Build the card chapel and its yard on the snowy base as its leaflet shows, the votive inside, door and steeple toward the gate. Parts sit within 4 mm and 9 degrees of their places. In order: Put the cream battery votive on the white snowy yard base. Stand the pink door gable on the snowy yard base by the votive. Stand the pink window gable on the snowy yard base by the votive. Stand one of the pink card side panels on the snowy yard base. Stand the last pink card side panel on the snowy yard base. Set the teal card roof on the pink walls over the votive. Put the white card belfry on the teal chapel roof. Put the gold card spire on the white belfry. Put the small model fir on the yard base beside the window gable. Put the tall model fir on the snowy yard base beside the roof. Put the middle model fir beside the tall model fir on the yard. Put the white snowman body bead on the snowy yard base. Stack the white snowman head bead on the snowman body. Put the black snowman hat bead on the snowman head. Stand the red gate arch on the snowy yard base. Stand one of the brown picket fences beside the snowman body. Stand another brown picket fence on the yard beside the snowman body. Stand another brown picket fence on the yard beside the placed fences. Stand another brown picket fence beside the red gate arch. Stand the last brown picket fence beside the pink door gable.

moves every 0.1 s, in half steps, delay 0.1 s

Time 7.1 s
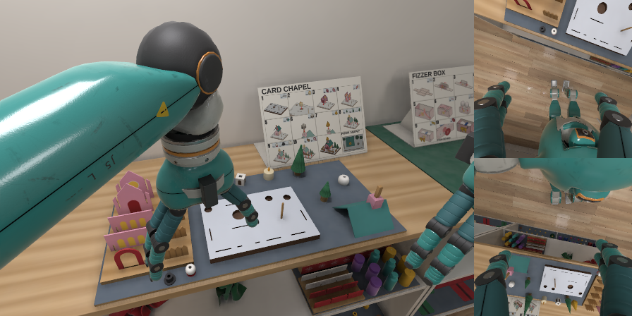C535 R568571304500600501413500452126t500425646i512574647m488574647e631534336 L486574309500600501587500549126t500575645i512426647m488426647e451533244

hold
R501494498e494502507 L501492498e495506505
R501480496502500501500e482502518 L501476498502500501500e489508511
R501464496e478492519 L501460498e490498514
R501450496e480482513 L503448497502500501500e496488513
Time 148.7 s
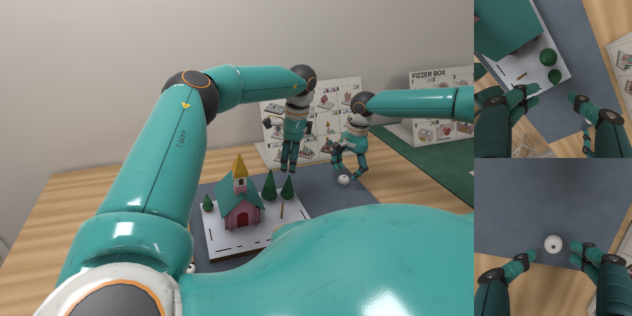C535 R586636421501600500452501588051t500465645i512533647m488533647e631556367 L533607399500600501533499594041t500530646i512472646m488471647e477540350

L459462430498516500500
L452478418498518500500
L448490411498522500500e418464472
L446498409498524500500
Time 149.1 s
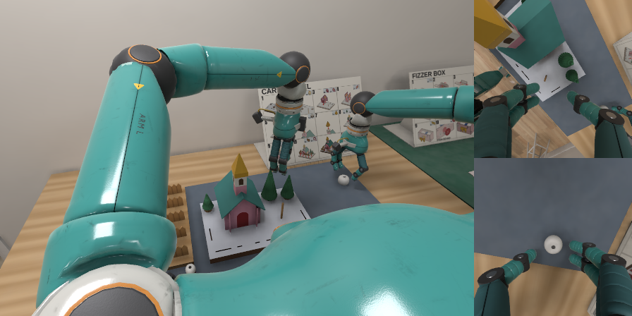C535 R586636421501600500452501588051t500465645i512533647m488533647e631556367 L524599385500600501544499590041t500530646i512472646m488471647e461530346

L446500409500524502500
L441508411498524501500
L438514417498524500500
L432526426498524500500
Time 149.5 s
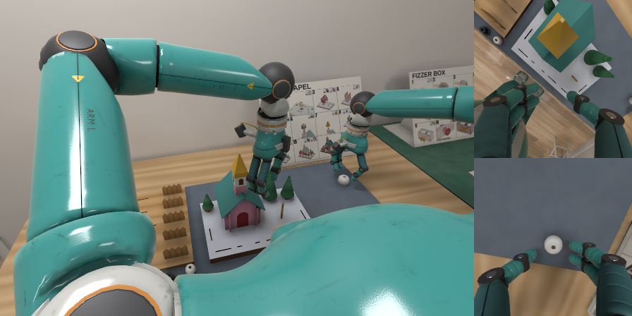C535 R586636421501600500452501588051t500465645i512533647m488533647e631556367 L512599365499600501559499580041t500530646i512472646m488471647e444525338

L426536434498524500500
L423546446498524501500
L421554460498524501500e432524459
L420560472498522500500
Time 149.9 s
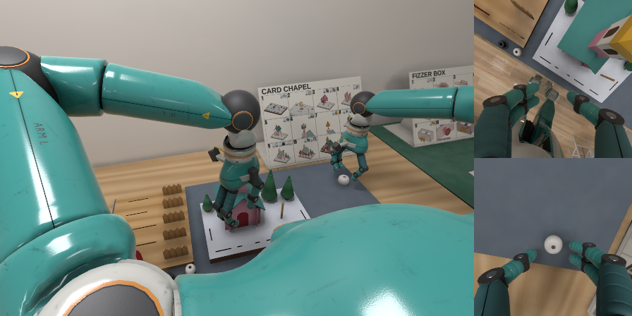C535 R586636421501600500452501588051t500465645i512533647m488533647e631556367 L496606350500600501573500568041t500530646i512472646m488471647e427528330

L421564478500520500500
L422564481500518500500
L426562484500516500500
L439554487500514502500
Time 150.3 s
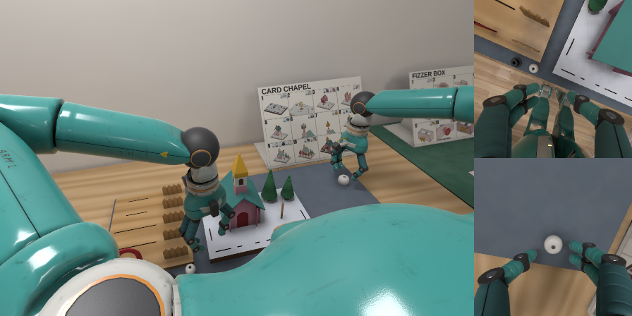C535 R586636421501600500452501588051t500465645i512533647m488533647e631556367 L478620345500600501583500556041t500530646i512472646m488471647e413536319

L453546490500510502500
L470538495500506500500e485514486
L484528496
L496514499
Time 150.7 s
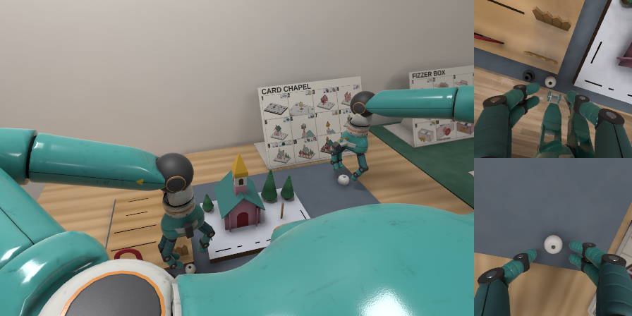C535 R586636421501600500452501588051t500465645i512533647m488533647e631556367 L467631342500600500587500549041t500530646i512472646m488471647e406541313

hold
L500500500500502500500
hold
L500500500
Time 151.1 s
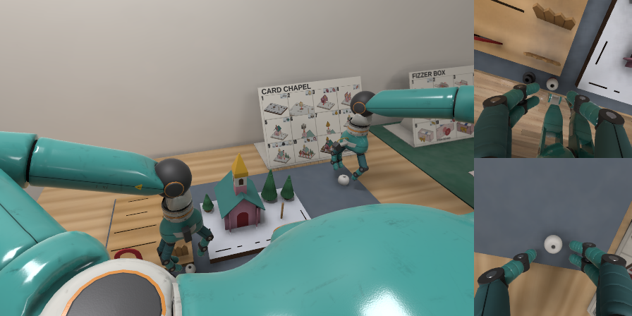C535 R586636421501600500452501588051t500465645i512533647m488533647e631556367 L467633342500600500588500548041t500530646i512472646m488471647e406542313

hold
hold
R500510500t500502500i500499500m500499500
R500518500500498500500t500505499i500496499m500496499
R500522500t500501500i500499500m500499500
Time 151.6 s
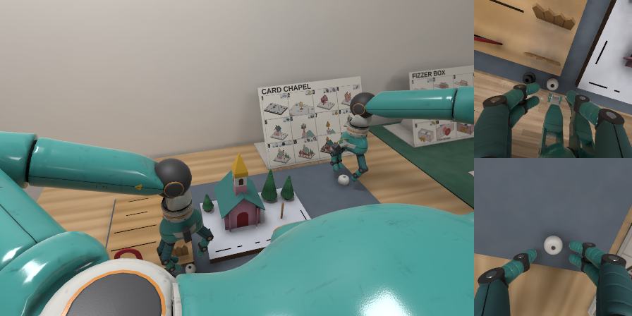C535 R586637421501600500452501588050t500466645i512533647m488533647e631557368 L467633342500600500588500548041t500530646i512472646m488471647e406542313

R500524500t500504500i500496500m500496500
R500526500t500501500i500499500m500499500
R500522500t500505499i500496499m500496499
R500516500t500499500i500501500m500501500
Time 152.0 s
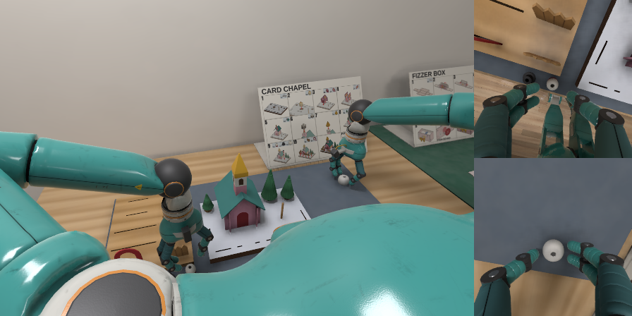C535 R586642421501600500451501587043t500470645i512530646m488530646e631559368 L467633342500600500588500548041t500530646i512472646m488471647e406542313

R500512500
Ri500502501m500502501
R500502500
hold
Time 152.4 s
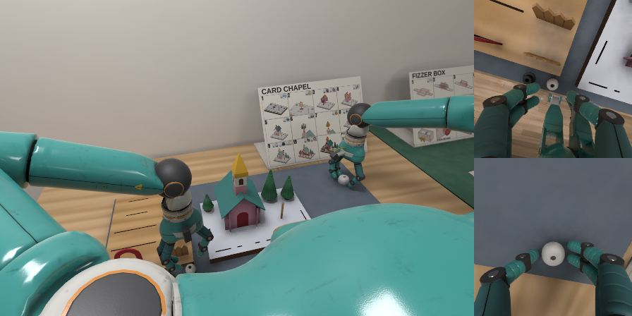C535 R586644421501600500451501587045t500469645i512531647m488531647e630561368 L467633342500600500588500548041t500530646i512472646m488471647e406542313

hold
Rt500504500i500495500m500495500
hold
Rt500505500i500495500m500495500
Rt500504500i500495500m500495500
Rt500504500i500495500m500495500
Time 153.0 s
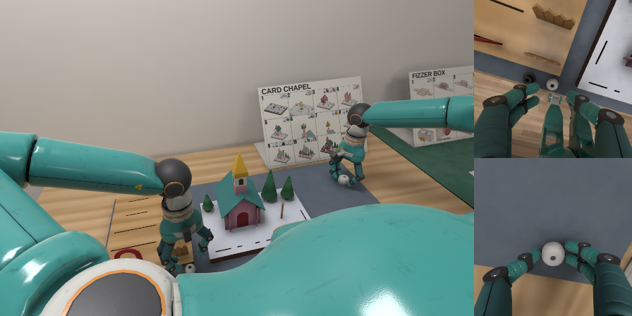C535 R586644421501600500451501587036t500473645i512526647m488526647e630561368 L467633342500600500588500548041t500530646i512472646m488471647e406542313

Rt500504500i500495500m500495500
Rt500504500i500495500m500495500
Rt500502499i500498499m500498499
Rt500508498i500494498m500494498
Rt500513495i500490496m500490496
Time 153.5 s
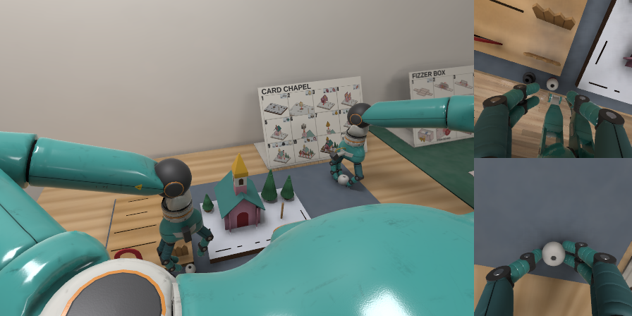C535 R586644421501600500451501587030t500475646i512522647m488522647e630561368 L467633342500600500588500548041t500530646i512472646m488471647e406542313

Rt500515495i500489497m500489497
Rt500515495i500488497m500489497
R500494498
R499480498
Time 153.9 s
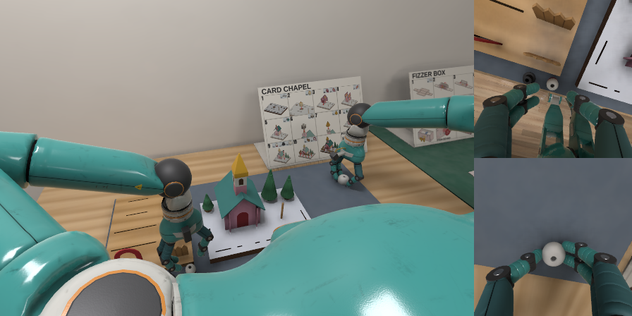C535 R586644421501600500451501587027t500477645i512521646m488521646e630561368 L467633342500600500588500548041t500530646i512472646m488471647e406542313

R488468489
R475462475
R460458461
R447456448e496470499
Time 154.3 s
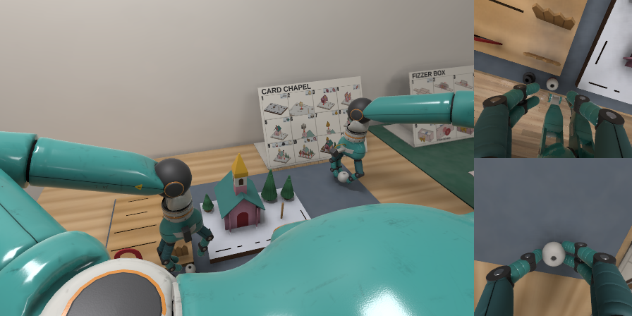C535 R583638418501600500451501587027t500477645i512521647m488521646e631558368 L467633342500600500588500548041t500530646i512472646m488471647e406542313

R439458440
R435458439
R433462436
R430460440
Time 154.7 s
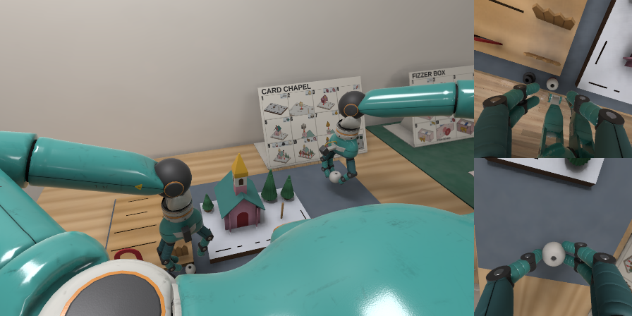C535 R570629406501600500451500587027t500477645i512521647m488521646e630552368 L467633342500600500588500548041t500530646i512472646m488471647e406542313

R430464442
R426470443e456482520
R421476445
R415484450
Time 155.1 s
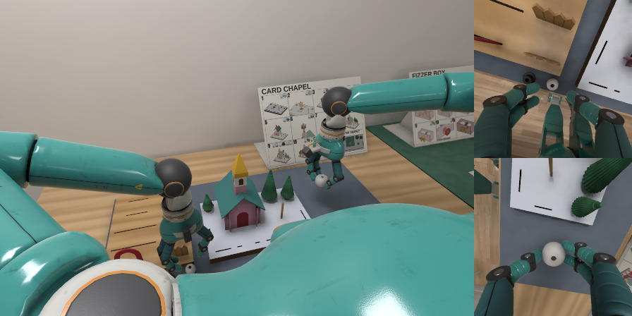C535 R555621393501600500451500587027t500477645i512521647m488521646e623548371 L467633342500600500588500548041t500530646i512472646m488471647e406542313

R416492455
R419496462
R431502469
R446506476
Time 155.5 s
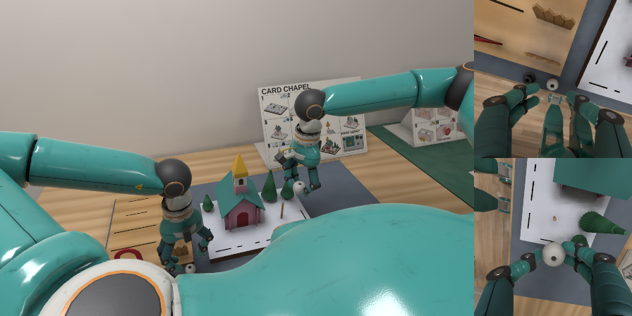C535 R536619383501600500451500587027t500477645i512521647m488521646e609548376 L467633342500600500588500548041t500530646i512472646m488471647e406542313

R463512485
R482518491
R495518497
hold
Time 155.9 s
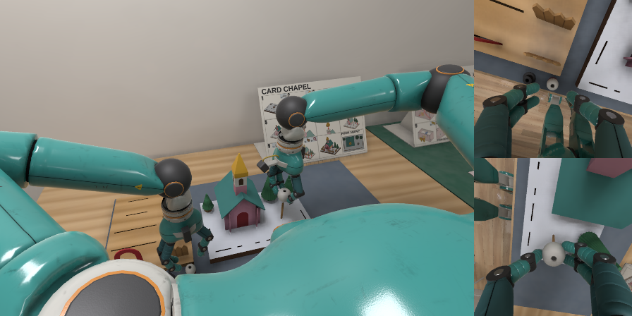C535 R528621379501600500451500587027t500477645i512521647m488521646e600551378 L467633342500600500588500548041t500530646i512472646m488471647e406542313

hold
R500500500
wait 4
R500502502
R500504502
